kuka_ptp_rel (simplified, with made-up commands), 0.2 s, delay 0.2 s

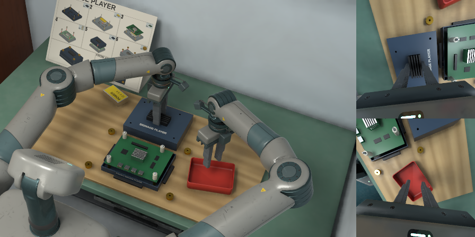R joints 114 39 -111 99 -73 82 -7, 621 -230 895, 0 0 -100, 88 -47 0, 38. L joints 98 6 -93 56 -83 92 -39, 743 15 867, 0 0 -100, -100 -2 0, 40. Torso joints 542. Base. Camera -455 -482 2214, 65 23 -72, 40 -91 7

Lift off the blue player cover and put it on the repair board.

R: PTP_REL {A1 -0.05, A2 0.00, A3 0.02, A4 -0.09, A5 0.06, A6 0.00, A7 -0.08}
R: GRIP(29.2)
L: PTP_REL {A1 -0.05, A2 0.03, A3 -0.04, A4 0.11, A5 -0.03, A6 -0.02, A7 0.09}
L: GRIP(53.8)
